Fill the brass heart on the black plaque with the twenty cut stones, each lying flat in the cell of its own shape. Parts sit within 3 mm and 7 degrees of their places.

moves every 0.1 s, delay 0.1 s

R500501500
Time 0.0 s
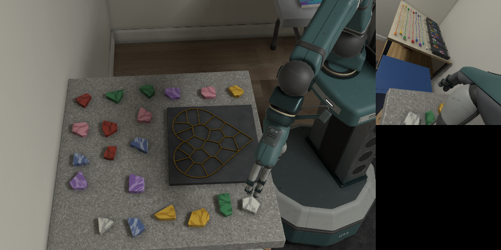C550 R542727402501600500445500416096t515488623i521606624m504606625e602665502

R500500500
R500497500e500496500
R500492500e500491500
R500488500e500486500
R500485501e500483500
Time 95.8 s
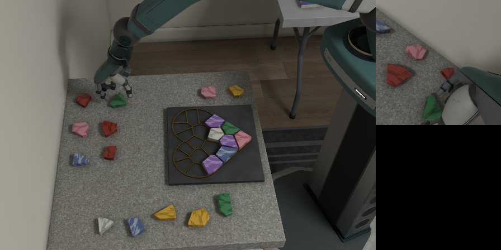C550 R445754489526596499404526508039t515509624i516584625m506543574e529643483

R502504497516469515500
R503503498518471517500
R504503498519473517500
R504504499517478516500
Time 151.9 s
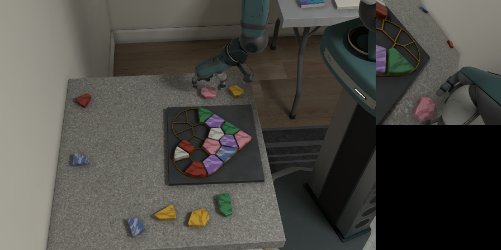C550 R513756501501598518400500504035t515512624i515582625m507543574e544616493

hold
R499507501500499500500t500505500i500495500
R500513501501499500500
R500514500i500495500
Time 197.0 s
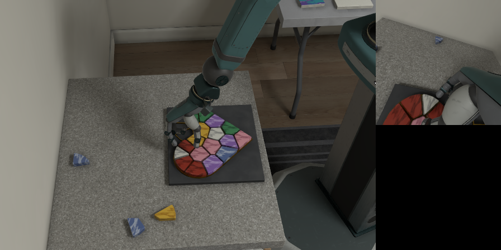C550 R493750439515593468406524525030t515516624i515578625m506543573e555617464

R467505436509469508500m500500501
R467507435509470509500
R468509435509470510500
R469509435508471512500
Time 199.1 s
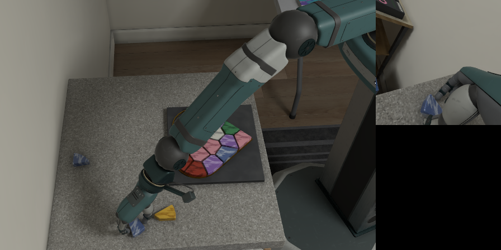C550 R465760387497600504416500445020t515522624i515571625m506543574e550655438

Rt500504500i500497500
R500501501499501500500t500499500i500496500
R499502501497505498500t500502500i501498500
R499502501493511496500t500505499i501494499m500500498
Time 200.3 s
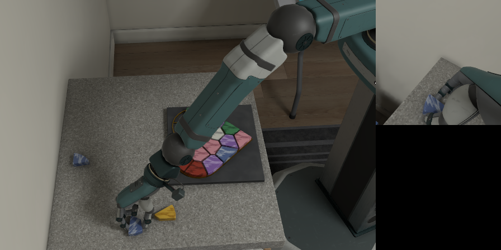C550 R465761387501594465400500495015t515526624i515567625m506544568e549653440

R502503503482515501500
R501502503486511502500m500500497
R500494501492506501500
R501486503497503500500
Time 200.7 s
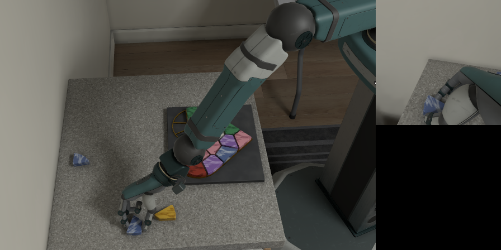C550 R465761388490582444401500517015t515526624i515567625m507544565e549653441

R506482514498504498500m500501499
R512482528497507496500
R517483543496511493500
R521485552495513492500
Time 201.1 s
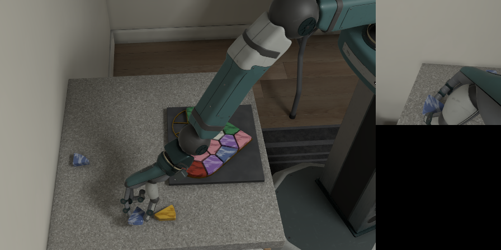C550 R467754393488579440403503524015t516526624i515567625m507544563e550643443

R523491556495514492500
R524498556495515491500
R524502556496516490500
R524502557496516491500
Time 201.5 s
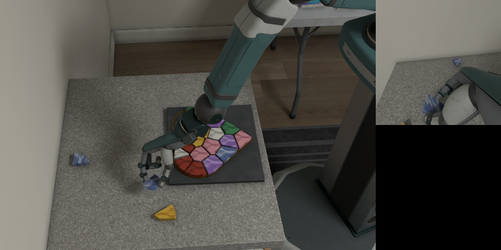C550 R476749415484576437411516542015t516526624i515567625m507545563e551630453

R524502557497516491500
R523502557497516490500
R523501557498516488500
R522501556499515487500
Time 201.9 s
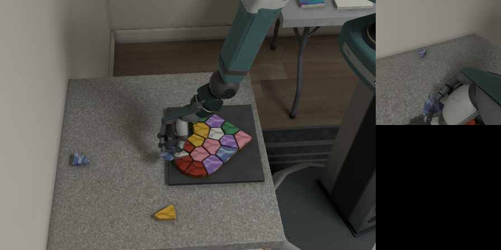C550 R486750438479575437426530560015t516526624i515567625m507545563e552622463

R519504549500512488500
R515507539501509490500
R508506523501505493500
R503503510
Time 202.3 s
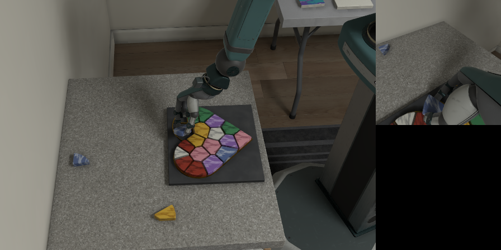C550 R495751458480577440444541572015t516526624i515567625m507545563e554617473

R500501503
hold
hold
R499503500502497500500
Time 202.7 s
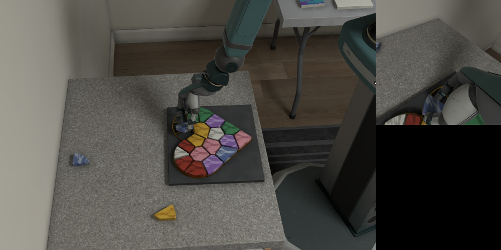C550 R495751460482578441446542573015t516526624i515567625m507545563e554617474

R498506499503495500500
R499508499502496500500
R500509499
R500508500
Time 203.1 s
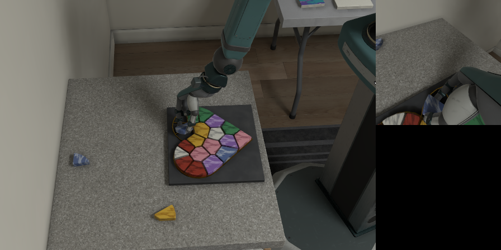C550 R495753460485580442442540571015t516526624i515567625m507545563e553619474

R500507500
R500505500
R500504500
R499503501
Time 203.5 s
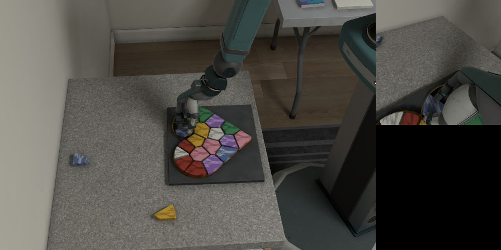C550 R495756460485580442442540571015t516526624i515567625m507545563e551621474

hold
hold
Rt500508498i501493498
R500500501t500503500i500498500
R500499501t500499500i500501500
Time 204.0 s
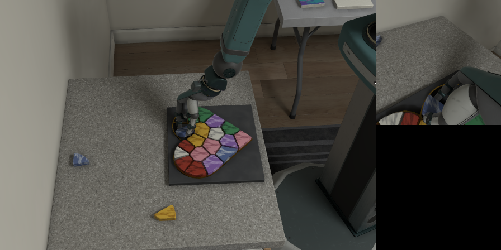C550 R495756460485580442442540571016t516525624i515567625m507545563e551621474

R500497501t500497500i500503500
R500493500t500495500i500505500
R500489500t500483500i501518500m500499505
R500486500t499486500i500515500m500500506
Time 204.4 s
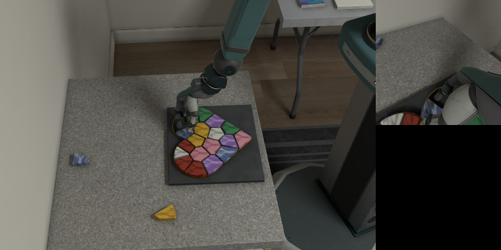C550 R495753460484580442442540571022t516521625i515571625m507545563e552620474

R500485499501499499500t499490500m500500506
R497490492504492496500m500500506
R494497483507484493500m500499505
R490502473510475491500
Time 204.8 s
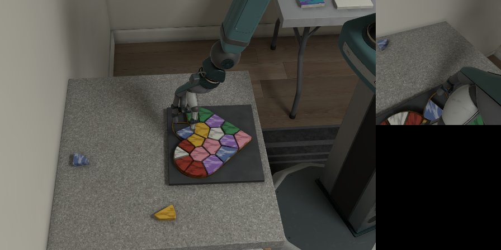C550 R495748458492582444438540568041t515509625i515585625m507544571e555615473

R489503465511469491500m500500502
R488502460511466493500
R489501457510465495500
R489500454509464497500
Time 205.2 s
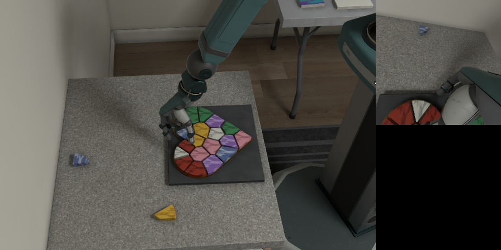C550 R491749444524589461418540541041t515508625i515585625m507544574e553619467

R490500453509464499500
R490501452508464500500
R491501451508464501500
R491501450507464502500
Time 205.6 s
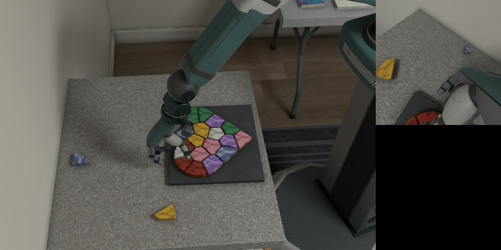C550 R487749426539592490408539500041t515508625i515585625m507544574e552626456

R492502451507464502500
R493507451506464503500
R493512452506465504500
R494511458505469505500
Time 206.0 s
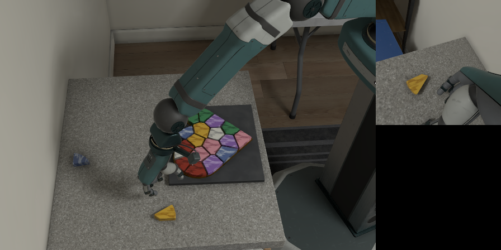C550 R483751407533592519418538457041t515508625i515585625m507544574e551637445

R496506468503476504500
R499502481502486503500
R500501493
hold
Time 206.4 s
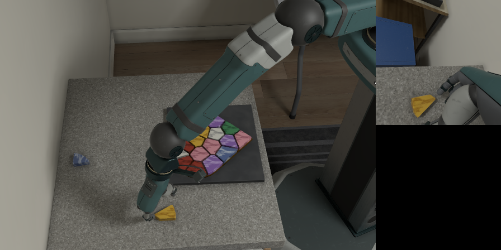C550 R481753396522592532433538436041t515509625i515585625m507544574e551647438

hold
R500506500
R501511500
R501513500
R500511501499503500500
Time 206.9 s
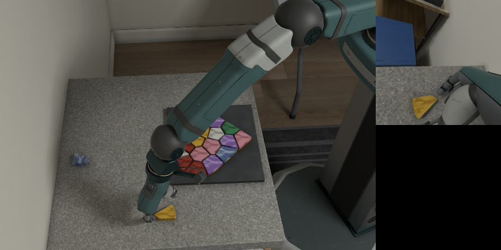C550 R481755396522592531433537436041t515509625i515585625m507544574e551648438

R503507509497514498500
R507503516495526496500
R509500518493533496500
R510500516492535496500
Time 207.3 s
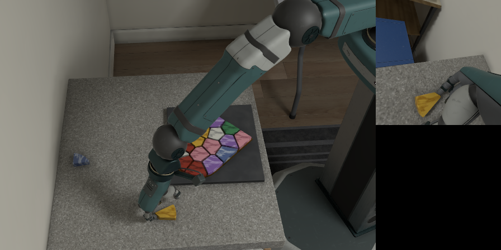C550 R483758399529593523423537449041t515509625i515585625m507544574e551647440

R514501515491535497500
R519501514491534497500
R520501511492529498500
R519501508493522499500
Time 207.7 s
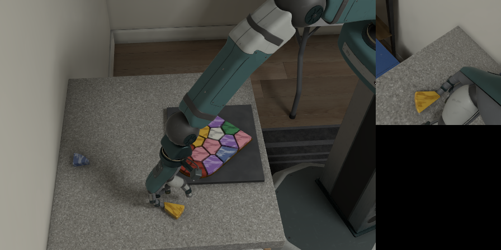C550 R489757404538592494408537487041t515509625i515585625m507544574e552637443

R519502504494515500500
R519501502496511500500
R512499501498506500500
R504497500
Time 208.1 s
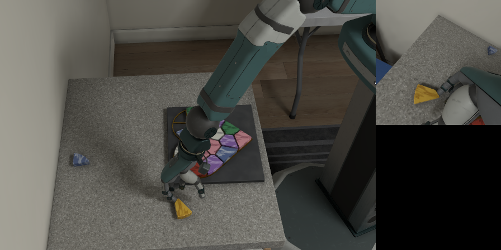C550 R497757406534591476407537508041t515509625i515585625m507544574e554631444

R500491500
R499487499501499500500
R497490497503492500500
R493496494506484500500
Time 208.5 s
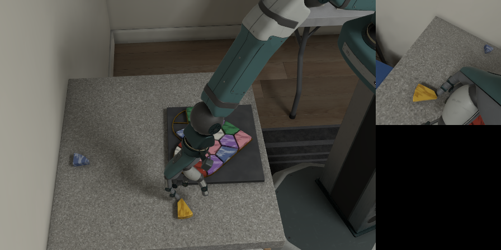C550 R498754406534591475408537509041t515509625i515585625m507544574e556627445

R491501493507480500500
R492501493506481500500
R496501496504488500500
R498501498
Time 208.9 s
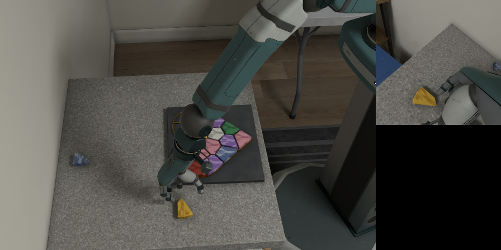C550 R495753404538592492408537489041t515509625i515585625m507544574e555630443

hold
hold
hold
hold
hold
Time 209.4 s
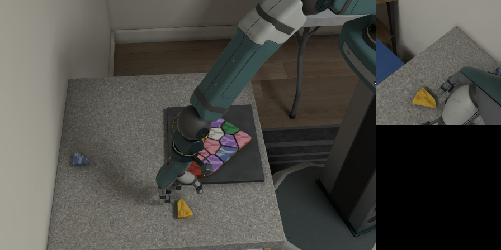C550 R495753403539592495408538486041t515509625i515585625m507544574e555631443

R501501500
hold
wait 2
R500506499501497501500
R501511499501494501500
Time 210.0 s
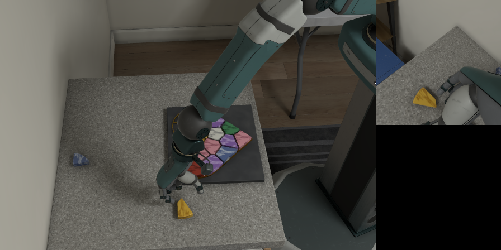C550 R495753403539592495408538486041t515509625i515585625m507544574e555631443

R501513499501495500500
R502511500500500500500
R510507503497509500500
R519503506495517499500
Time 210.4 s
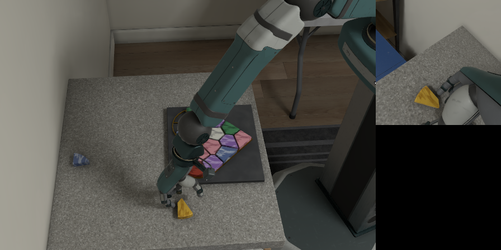C550 R495757403538592498409537482041t515509625i515585625m507544574e554634442

R522501505494518499500
R521501503494515500500
R518501501496511500500
R516501499497507500500
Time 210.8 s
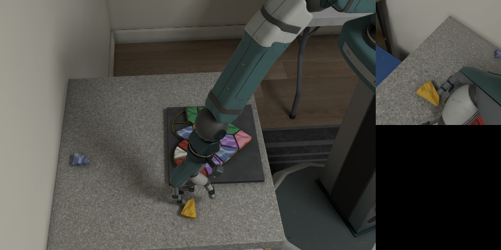C550 R503757404536591481407537500041t515509625i515585625m507544574e556628442

R516501496497505500500
R517501495498504500500
R511499496
R504496498
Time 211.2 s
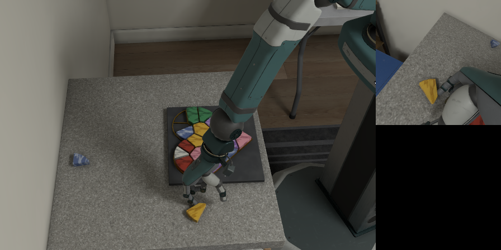C550 R510757403534590474407537506041t515509625i515585625m507544574e559625441

R500491499500500500500
R500488499500499500500
R498491497502491503500
R497498495504482506500
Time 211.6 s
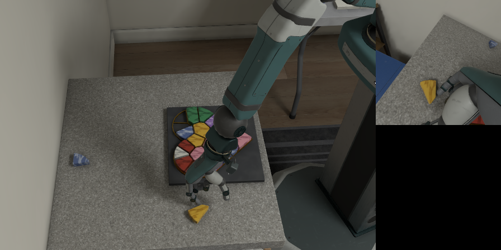C550 R511754402534590474407537506041t515509625i515585625m507544574e561622442

R495503493506474509500
R494503491507470511500
R495503491507467513500
R496503492507467515500
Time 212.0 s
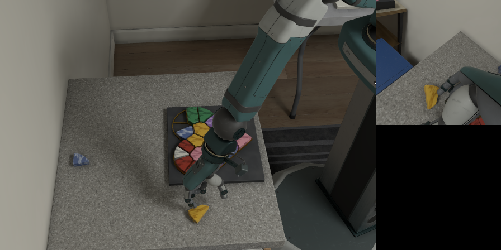C550 R509754400529595492407527477041t515509625i515585625m507544574e561623440

R496503492507468516500
R497502492508469517500
R498502493508470519500
R499502494507472520500
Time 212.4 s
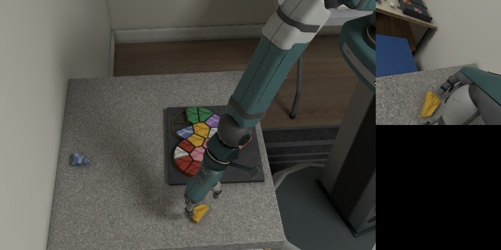C550 R506754398506599512423512438041t515509625i515585625m507544574e562624438

R500504496506476519500
R500506497504482516500
R500505498502490510500
hold
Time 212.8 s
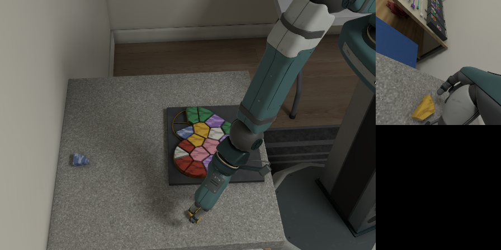C550 R505755396474595517447501415041t515509625i515585625m507544574e562625436

hold
hold
R500507500500501499500t500503500i500495500
R500512500499503498500
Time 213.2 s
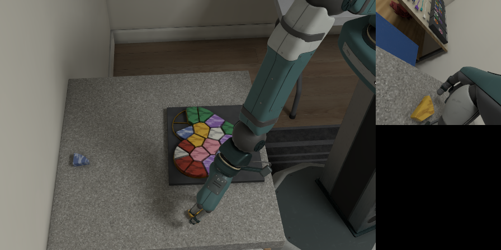C550 R504756396471594517449500414041t515509625i515585625m507544574e562626436

R500514500i500495500
R500512500t500503500i500495500
Ri500495500
R500503500500500500500t500503500i500495500
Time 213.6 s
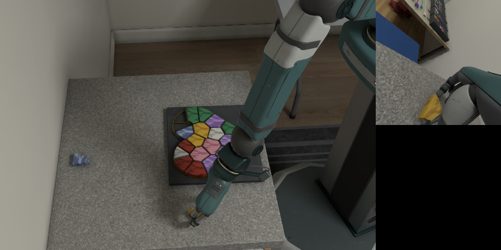C550 R505761396473595517447500415034t515512625i515578625m507544574e561630435

Rt500503500i500495500
Rt500500499i500499500
R500500500t501505499i501496499m500500499
R500498500t501509499i501492499m500500497
R500492500t501511499i501490498
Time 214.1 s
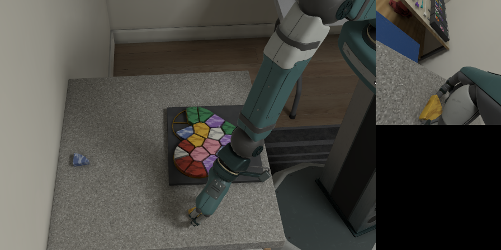C550 R505761396473595517447500415031t515513624i515575625m507544574e561630434

R499485503m500500497
R497476516501503498500t500511499i501489498m500500497
R493472531502506497500m500500497
R490480546503508495500m500500497
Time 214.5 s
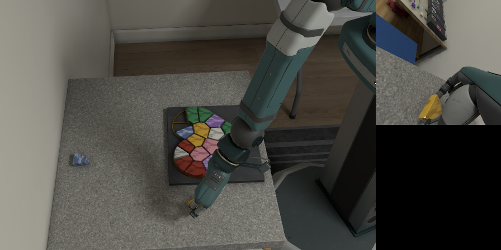C550 R504753400475595518445501417030t515514624i515574625m507544570e562624437

R487493556504510494500
R486500561504512493500m500500497
R485501562504512493500
R485501563504512493500
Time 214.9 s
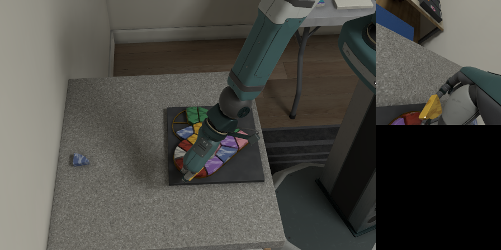C550 R500749423486596526433511426030t515514624i515574625m507544566e560618448

R485501564503513493500m500500497
R485501564503513493500
R485501563502513493500
R487505555502512494500m500501499
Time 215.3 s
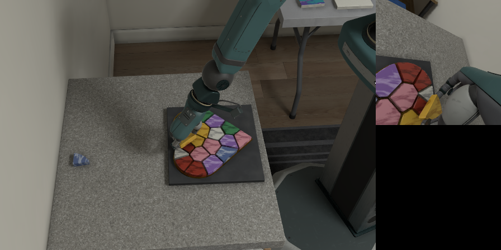C550 R495749448501595531423521440030t515514624i515574625m507544563e557616461

R490507544501509495500
R495506526
hold
R500501502500500500500
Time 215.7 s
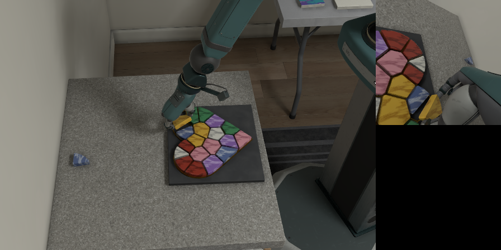C550 R492751463510594532418526449030t515514624i515574625m507545563e553618470

hold
R499501501500500501500
R500503502500499504500
R501505502500498507500
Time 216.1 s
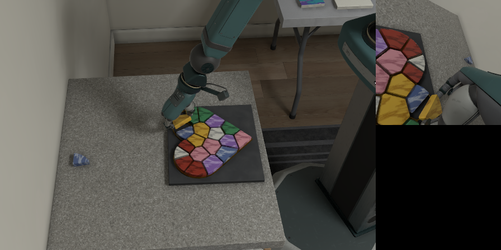C550 R492751463509594532418525449030t515514624i515574625m507545563e553618470

R501507502
R500508501
R499508500
R500507500
